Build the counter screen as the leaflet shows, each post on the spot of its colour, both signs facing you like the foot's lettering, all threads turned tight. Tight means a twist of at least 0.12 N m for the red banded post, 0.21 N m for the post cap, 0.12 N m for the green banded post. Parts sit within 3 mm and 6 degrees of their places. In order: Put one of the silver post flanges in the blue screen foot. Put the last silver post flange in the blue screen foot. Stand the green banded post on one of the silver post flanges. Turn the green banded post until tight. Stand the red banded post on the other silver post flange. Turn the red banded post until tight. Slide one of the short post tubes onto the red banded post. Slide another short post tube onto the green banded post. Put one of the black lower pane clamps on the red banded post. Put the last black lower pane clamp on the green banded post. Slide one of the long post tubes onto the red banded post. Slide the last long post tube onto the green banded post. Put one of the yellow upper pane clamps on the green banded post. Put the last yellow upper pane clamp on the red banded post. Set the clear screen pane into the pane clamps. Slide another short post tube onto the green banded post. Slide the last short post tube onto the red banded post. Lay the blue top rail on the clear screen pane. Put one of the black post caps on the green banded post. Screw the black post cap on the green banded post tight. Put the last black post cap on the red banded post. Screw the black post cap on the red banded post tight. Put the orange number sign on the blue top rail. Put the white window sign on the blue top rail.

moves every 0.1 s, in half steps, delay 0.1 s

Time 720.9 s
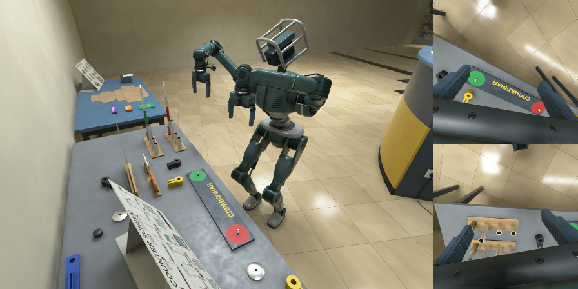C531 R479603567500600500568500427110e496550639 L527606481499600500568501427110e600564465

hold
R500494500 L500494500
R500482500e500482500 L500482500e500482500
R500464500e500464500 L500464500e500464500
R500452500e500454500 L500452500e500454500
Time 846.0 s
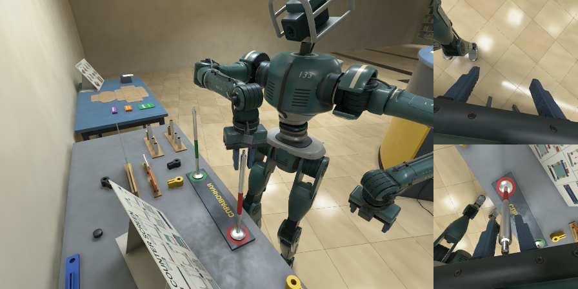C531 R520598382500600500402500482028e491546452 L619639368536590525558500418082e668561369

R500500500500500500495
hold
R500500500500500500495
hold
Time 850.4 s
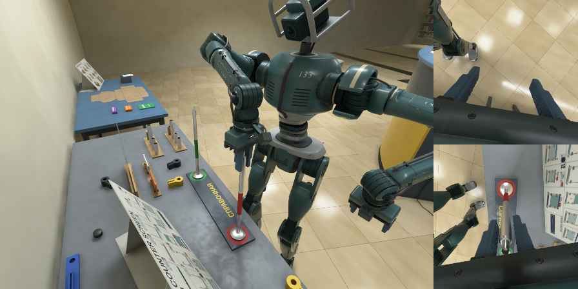C531 R520598382500600499424499435029e499526453 L619639368536590525558500418082e668561369

hold
R501500502500492500500
R500500500500454500500e497506499
R498502501500414500500
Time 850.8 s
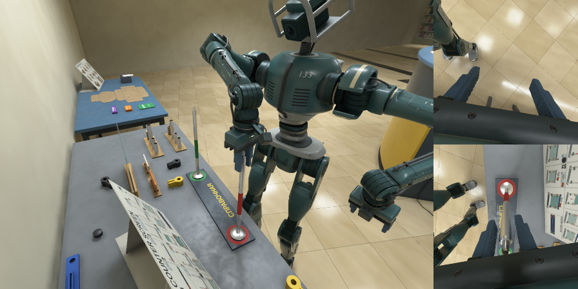C531 R520598382500600500426500433030e499526453 L619639368536590525558500418082e668561369

R497502499499392498500e487520499
R497502499499388498500
R497500499499390498500
R499500498499390498500e490518498
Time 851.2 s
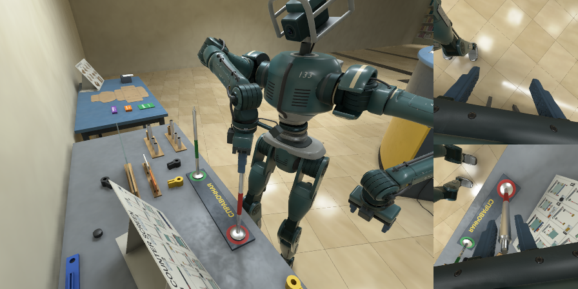C531 R520598382500600500488500401030e496530453 L619639368536590525558500418082e668561369

R499500498500388500500
R499500498500388500500
R499502498499390498500e495516498
R499500498499390498500
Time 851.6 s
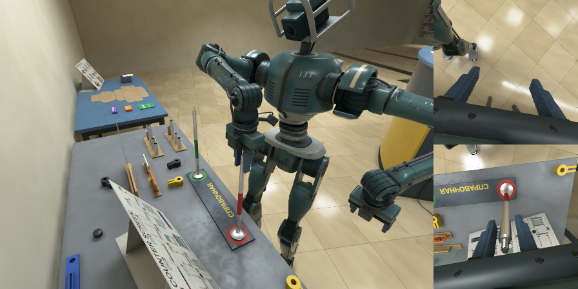C531 R520598382500600500564500423030e494534453 L619639368536590525558500418082e668561369

R502500499499388498500
R504500498499388498500e497512499
R502500499499390498500
R502500499499388498500
